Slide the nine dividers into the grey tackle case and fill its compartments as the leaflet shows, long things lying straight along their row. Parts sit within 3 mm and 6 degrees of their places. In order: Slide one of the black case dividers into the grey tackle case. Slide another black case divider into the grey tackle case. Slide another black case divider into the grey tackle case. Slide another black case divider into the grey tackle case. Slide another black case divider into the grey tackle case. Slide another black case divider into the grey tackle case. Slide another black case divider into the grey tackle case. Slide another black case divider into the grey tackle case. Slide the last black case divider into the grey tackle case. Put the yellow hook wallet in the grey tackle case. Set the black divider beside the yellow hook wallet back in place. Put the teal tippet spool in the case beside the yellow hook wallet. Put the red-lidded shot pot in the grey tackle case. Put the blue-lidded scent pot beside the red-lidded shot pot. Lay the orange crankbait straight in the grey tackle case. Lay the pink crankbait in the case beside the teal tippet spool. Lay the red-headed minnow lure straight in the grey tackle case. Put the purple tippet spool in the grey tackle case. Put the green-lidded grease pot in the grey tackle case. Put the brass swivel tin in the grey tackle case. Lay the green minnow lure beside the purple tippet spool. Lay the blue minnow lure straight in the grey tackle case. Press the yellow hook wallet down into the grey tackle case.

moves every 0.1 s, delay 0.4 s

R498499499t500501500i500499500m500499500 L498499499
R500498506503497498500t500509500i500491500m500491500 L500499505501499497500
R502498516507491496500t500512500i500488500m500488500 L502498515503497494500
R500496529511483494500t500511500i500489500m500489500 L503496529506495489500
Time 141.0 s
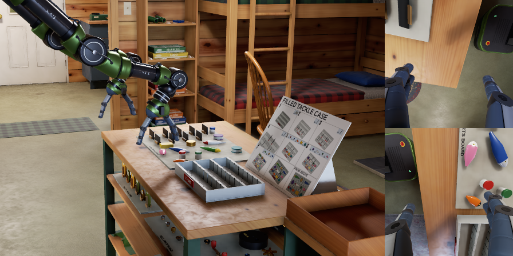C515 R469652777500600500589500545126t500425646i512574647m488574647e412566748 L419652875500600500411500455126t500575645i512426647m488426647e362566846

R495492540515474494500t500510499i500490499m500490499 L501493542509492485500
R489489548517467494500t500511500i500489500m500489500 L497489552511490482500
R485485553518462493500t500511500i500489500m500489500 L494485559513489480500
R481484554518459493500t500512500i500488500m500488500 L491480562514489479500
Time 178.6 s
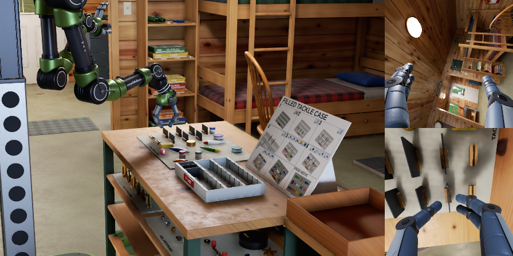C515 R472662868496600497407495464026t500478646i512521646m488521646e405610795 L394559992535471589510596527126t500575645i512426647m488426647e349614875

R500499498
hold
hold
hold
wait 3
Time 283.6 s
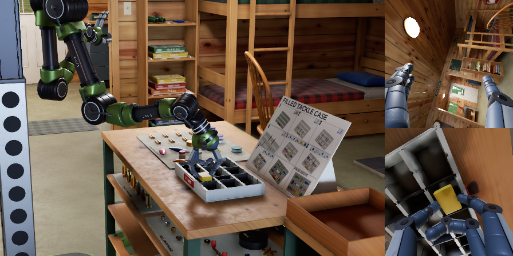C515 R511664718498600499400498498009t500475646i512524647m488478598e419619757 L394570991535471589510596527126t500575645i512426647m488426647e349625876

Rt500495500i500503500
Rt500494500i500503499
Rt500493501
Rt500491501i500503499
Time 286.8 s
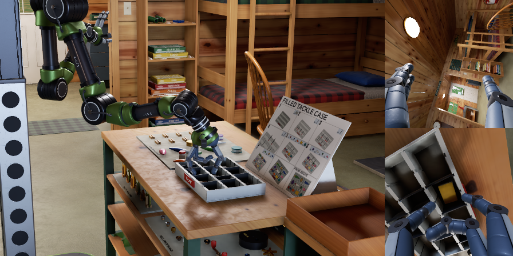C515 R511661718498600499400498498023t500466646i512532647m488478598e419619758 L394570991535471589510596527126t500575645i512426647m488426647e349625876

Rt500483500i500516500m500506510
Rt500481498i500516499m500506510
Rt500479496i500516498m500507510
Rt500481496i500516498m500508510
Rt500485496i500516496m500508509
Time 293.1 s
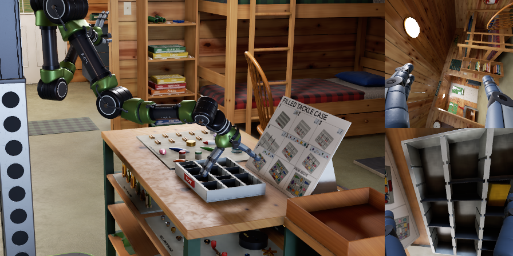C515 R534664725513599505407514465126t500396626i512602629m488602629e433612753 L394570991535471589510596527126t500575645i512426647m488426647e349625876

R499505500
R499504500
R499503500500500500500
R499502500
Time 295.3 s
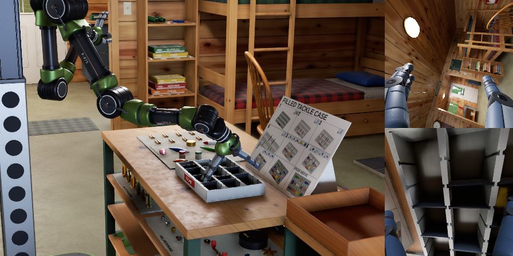C515 R534670726512599505408513462126t500396626i512602630m488602630e433612753 L394570991535471589510596527126t500575645i512426647m488426647e349625876

R499500503500495499500
R499500503501495499500
R499500502
hold
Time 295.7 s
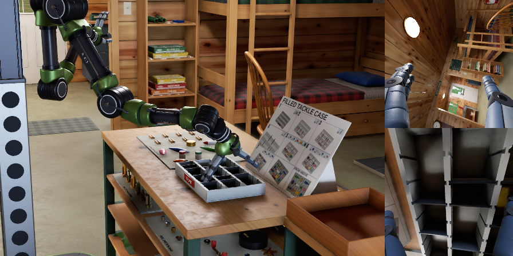C515 R534670727512599506410513457126t500396626i512602630m488602630e433611752 L394570991535471589510596527126t500575645i512426647m488426647e349625876

R499500500500499499500
hold
hold
hold
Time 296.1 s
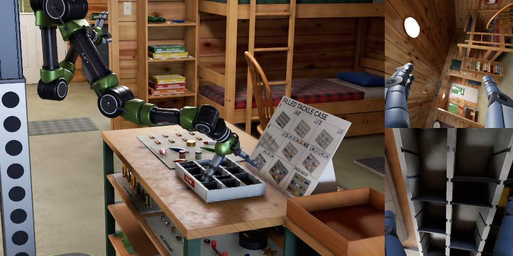C515 R534670728512599507413513453126t500396626i512602629m488602630e434611752 L394570991535471589510596527126t500575645i512426647m488426647e349625876

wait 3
R500499500
R500497500
R500493500
R499488499
R499482499i500500499m500501499
R499478500i500501499m500501499
R499479500
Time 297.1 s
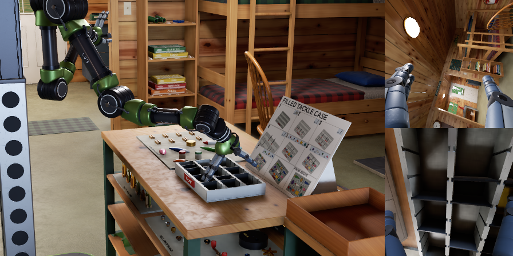C515 R534670728512599506413513453126t500396626i512602630m488602630e434611752 L394570991535471589510596527126t500575645i512426647m488426647e349625876

hold
hold
hold
R499494500
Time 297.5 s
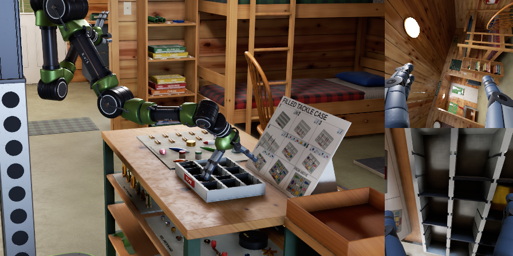C515 R534665728512599507413514452126t500396626i512601630m488601630e433611752 L394570991535471589510596527126t500575645i512426647m488426647e349625876

R499489501
R499486501
R499487501
hold
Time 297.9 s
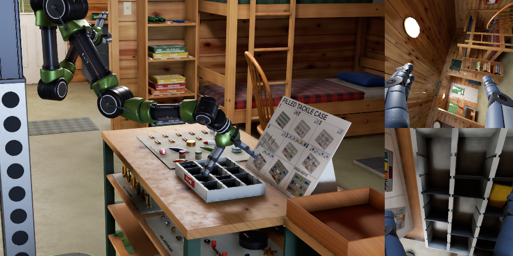C515 R534663728512599507413514452126t500396626i512602630m488602630e433611752 L394570991535471589510596527126t500575645i512426647m488426647e349625876

R499495500
hold
hold
hold
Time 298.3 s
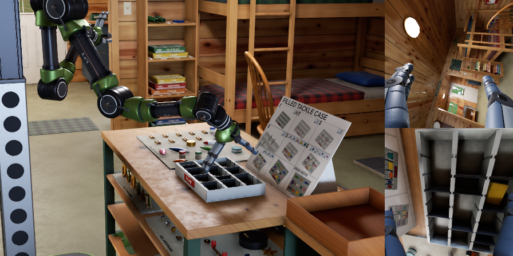C515 R534659728512599507413514452126t500396626i512602630m488602630e433611752 L394570991535471589510596527126t500575645i512426647m488426647e349625876

Rt500526518i500479514m500476515
hold
Rt500524515i500479513m500478513
Ri500486507m500489506
Rm500494503
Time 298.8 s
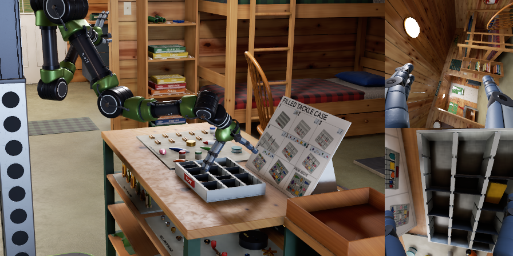C515 R534659728512599507413514452126t500397627i512601630m488601630e434611752 L394570991535471589510596527126t500575645i512426647m488426647e349625876

Rt500502501m500497501
hold
hold
hold
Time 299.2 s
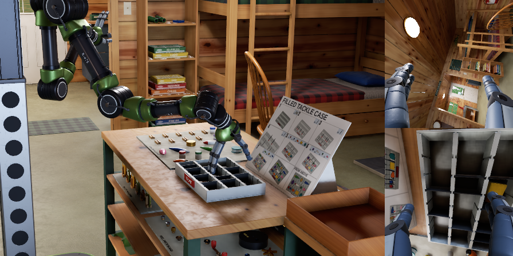C515 R534659728512599507413514452126t500423645i512577645m488576646e434611752 L394570991535471589510596527126t500575645i512426647m488426647e349625876

R495498499500491500500t500509500i500491500m500492500
R491497498500480500500t500512500i500488500m500488500
R485496495499465501500t500511500i500489500m500489500
R480496494498454501500t500511499i500490499m500490499
R477497493498444502500t500511500i500489500m500489500
R475497493497439501500t500511500i500489500m500489500
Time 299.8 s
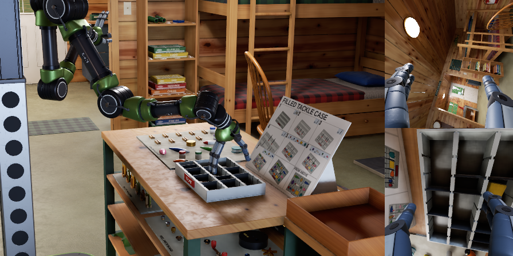C515 R533659728512599507415514449122t500430646i512569647m488569647e434611752 L394570991535471589510596527126t500575645i512426647m488426647e349625876

R475496494492439496500t500512500i500488500m500488500
R474496495485441488500t500512500i500488500m500488500
R473497497475445478500t500512500i500488500m500488500
R473499498467448472500t500512500i500488500m500488500
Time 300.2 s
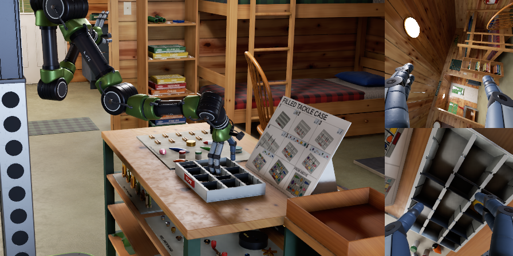C515 R527658726506599509451511414094t500444646i512555647m488555647e438607747 L394570991535471589510596527126t500575645i512426647m488426647e349625876

R474499500462446473500t500512500i500488500m500488500
R476499499461445479500t500512500i500488500m500488500
R482499499465449489500t500512500i500488500m500488500
R486500499470455497500t500502500i500499500m500499500
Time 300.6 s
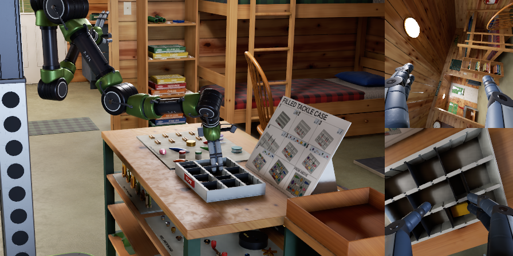C515 R521657724514599500506499400069t500457646i512543647m488543647e438607747 L395570991535471589510596527126t500575645i512426647m488426647e349625875

R490500499475461502500t500507498i500494499m500494499
R491500499477463504500t500504500i500496500m500496500
R492500499479464507500t500505500i500495500m500495500
R493500499481464510500t500501500i500499500m500499500
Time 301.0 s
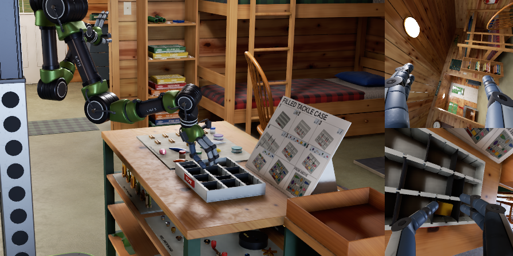C515 R514657723546586480554454429041t500471646i512529647m488529647e421618758 L394570991535471589510596527126t500575645i512426647m488426647e349625876

R494499499482465512500t500510497i500492498m500492498
R495500499483463515500t500501500i500498500m500498500
R495500500483456522500t500504499i500496499m500496499
R495500500484449529500t500496502i500502501m500502501
